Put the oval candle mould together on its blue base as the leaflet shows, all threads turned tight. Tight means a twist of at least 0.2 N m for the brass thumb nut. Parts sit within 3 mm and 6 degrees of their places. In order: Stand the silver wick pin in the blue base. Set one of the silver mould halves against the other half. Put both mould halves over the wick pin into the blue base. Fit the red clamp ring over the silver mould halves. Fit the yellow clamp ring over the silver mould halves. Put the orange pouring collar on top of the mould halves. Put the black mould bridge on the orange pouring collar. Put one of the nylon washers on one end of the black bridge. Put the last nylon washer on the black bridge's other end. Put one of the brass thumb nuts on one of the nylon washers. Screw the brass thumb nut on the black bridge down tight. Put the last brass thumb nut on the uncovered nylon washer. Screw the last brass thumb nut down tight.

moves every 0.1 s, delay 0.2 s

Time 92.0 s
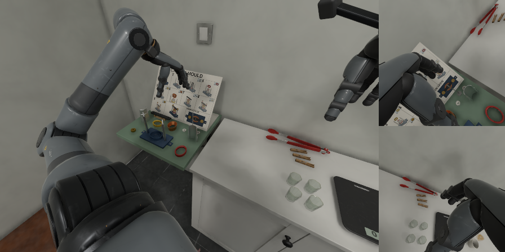C539 R575539313500600500577500563096t517487622i529606624m506607625r482607621e596515222 L483559375500600500423500436096t517513622i529394623m506393625r482393621e412573321

hold
B500500505
B500500518
L499500500 B500500536
R498500501 B500500552
R496499502 L496500501 B500500562
B500500566
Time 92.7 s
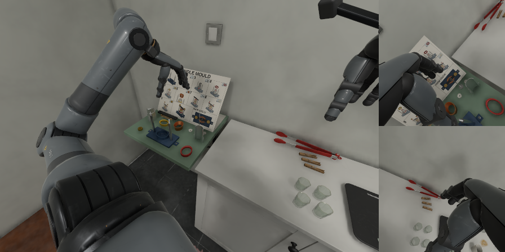C539 R575539313500600500577500563096t517487622i529606624m506607625r482607621e596516222 L482559375500600500423500436096t517513622i529394623m506393625r482393621e411573321

B500500565
B500500559
B500500548
R501500499 L501500499 B500500532
L502500499 B500500514
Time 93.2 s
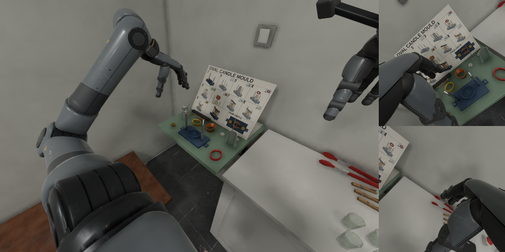C539 R575539314500600500577500563096t517487622i529606624m506607625r482607621e596515222 L482559375500600499423500436096t517513622i529394623m506393625r482393621e412573321

R503500498 L503500499
hold
hold
R499500500
L499500501
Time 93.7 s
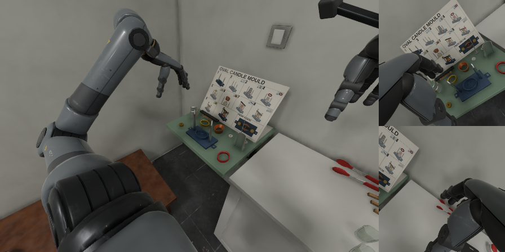C539 R575539313500600500577500563096t517487622i529606624m506607625r482607621e596515222 L483559375500600500423500436096t517513622i529394623m506393625r482393621e411573321

hold
hold
hold
hold
Lm500513500r500505501
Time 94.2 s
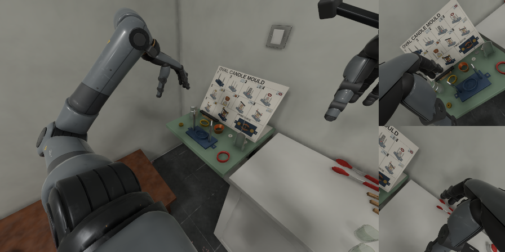C539 R575539313500600500577500563096t517487622i529606624m506607625r482607621e596515222 L483559375500600499423500436096t517513622i529394623m506393625r482393621e412573321

Lm500539491r502527499
Li500501500m500556469r505559478
Lm500547455r504559453
Lm500524461r502536449
hold
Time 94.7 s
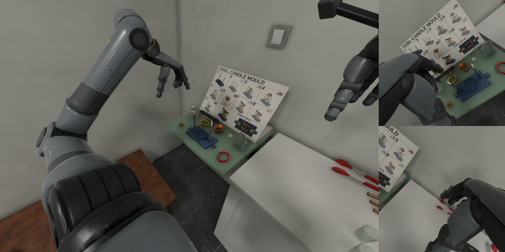C539 R575539313500600500577500563096t517487622i529606624m506607625r482607621e596515222 L483559375500600500423500436077t517513622i529395624m506443606r486439611e412573321

hold
Lm500500498r500500496
L504502501498498499500t500496501i499509501m500500499
L513506503495494495500t500490502i499515502
L523510506491489490500t500489501i499516497
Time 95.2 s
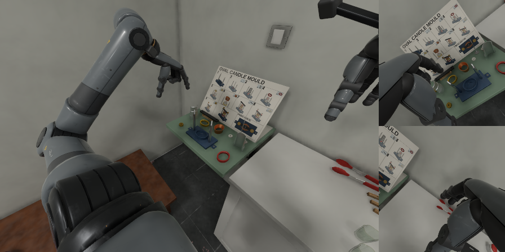C539 R575539313500600500577500563096t517487622i529606624m506607625r482607621e596515222 L483560375501600498424500435069t517512622i529397624m506456575r487460567e412572321

L533516509487485486500t500489500i499513491
L539519510484482484500t500489496i499512486
L541521510483480483500t500488489i499511488
L542521510484480482500t500487485i499510493
L541521510484480481500t500490488i499510497
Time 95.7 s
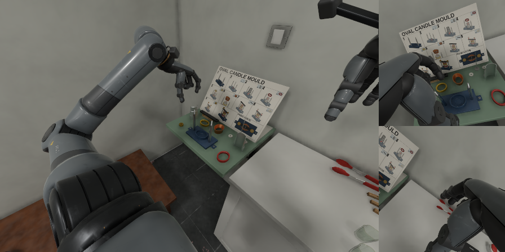C539 R575539313500600500577500563096t517487622i529606624m506607625r482607621e596515222 L502568379529593478446497416037t517493620i527422612m506456575r487460567e414573323

L541522509485479480500t500490493i499510499
L542523509486479479500t500490498e505513500
L543523509488480478500t500488499i500505500
L543523508490480477500t500491500i500504500
L543523507491479476500i500501500
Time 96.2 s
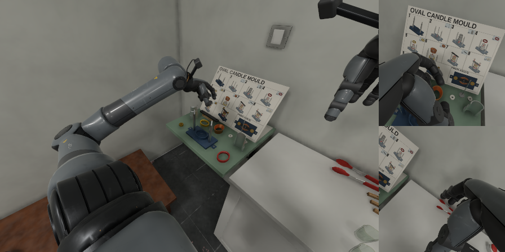C539 R575539313500600500577500563096t517487622i529606624m506607625r482607621e596515222 L527580384569567474478486404014t517476608i526435609m506456575r487460567e418579325

L543523507493479475500t500502499i499504498m500500499e528552493
L543523506495479475500t500505500i500501500m500501500e543567485
L544522506495480475500t500499500m500501500
R501500499 L545522505495480475500m500500501
L545522504495480476500t500496500m500499500
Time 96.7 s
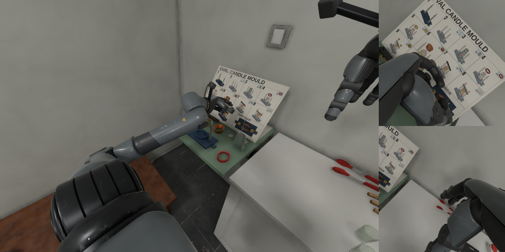C539 R575539313500600500577500563096t517487622i529606624m506607625r482607621e596515222 L551591390596527500507476403010t517474608i525438608m506457575r487460567e437607319

L538523502496484480500t501497498i500504498m500499499
L522523500498491489500t500501500i500500501m500500499
L508519499t500499499i500502499
R497499501 L499510501500498499500t499500501i500498501m500500501
L497504501
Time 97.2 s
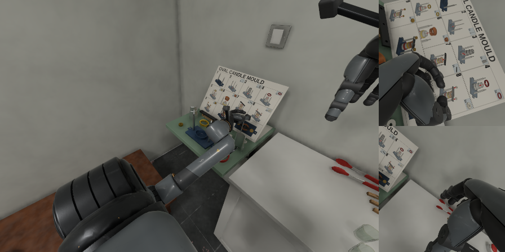C539 R575539313500600500577500563096t517487622i529606624m506607625r482607621e596515222 L566602392598500521520466408006t518470607i525439609m506456574r487460567e465626301

R500500500 L499501500t500500501
hold
hold
L501503502500501500500
L501507503e497498504
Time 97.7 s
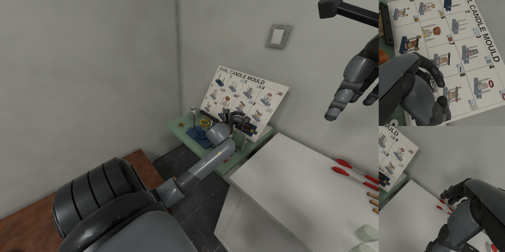C539 R575539313500600500577500563096t517487622i529606624m506607625r482607621e596515222 L566603392597500522521466408006t517470608i525438609m506456575r487460567e466626299

L501511502
L501514500
L501513499
L500511500
L499507500
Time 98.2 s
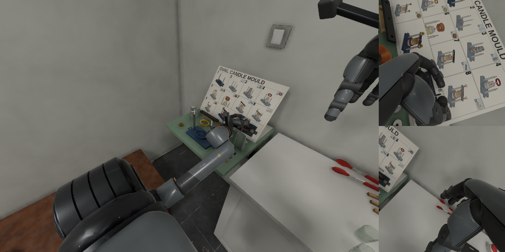C539 R575539313500600500577500563096t517487622i529606624m506607625r482607621e596515222 L567609392598500521520466408006t517470608i525438609m506456575r487460567e466627298

hold
L500500500
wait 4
L499500499
Lt500497500i500503500
Lt500495500i500505500
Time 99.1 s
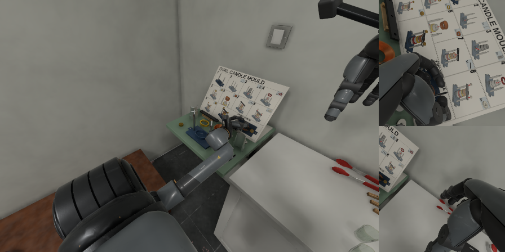C539 R575539313500600500577500563096t517487622i529606624m506607625r482607621e596515222 L567611392598500521520466408006t517470608i525438609m506456575r487460567e466627297

Lt500495500
Li500505500
Lt500497500i500505500
Lt500497500i500505500
Lt500497500i500505500
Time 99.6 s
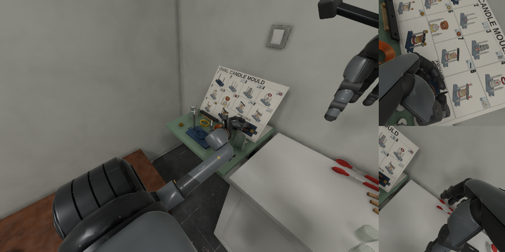C539 R575539313500600500577500563096t517487622i529606624m506607625r482607621e596515222 L567611392598500521520466408000t517465608i525444609m506456575r487460567e466627297

Lt500496500
Lt500499499i500501499m500500499
Lt501496498i500504498m500500497r500499498
Li500504497r500500497
L500497500m500500497r500500497
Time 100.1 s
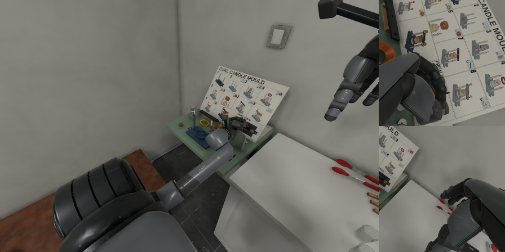C539 R575539313500600500577500563096t517487622i529606624m506607625r482607621e596515222 L567611392598500521520466408000t517462608i524448609m506456575r487460567e466627297

L500495499m500500497r500500497
L500496499m500500497r500500497
Lm500500497r500500497
Lm500500497r500500497
hold
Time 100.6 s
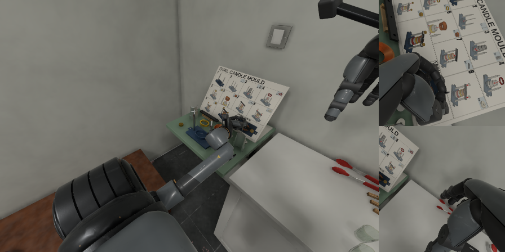C539 R575539313500600500577500563096t517487622i529606624m506607625r482607621e596515222 L567610392598500521520466408000t517461607i524449609m506456570r487460562e466627297

L500498500m500500497r500499498
L499488500
L496476500499499500500
L486467499499496501500e494497509
L477461499498493501500e492497507
